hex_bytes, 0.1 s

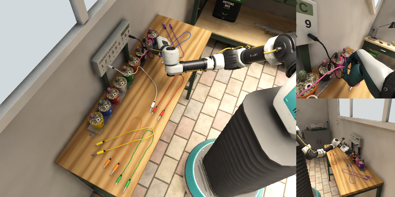R 23 950 876, -40 86 33, 14 -30 94, 0, tips 19 38 106, 19 50 108, 6 45 63, -10 43 56, -22 42 51. Base. Camera 1064, -1 86 51, 100 1 0

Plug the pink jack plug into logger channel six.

80480F7E6800800800FFF800800800800800800800800800800800800800800800800800800
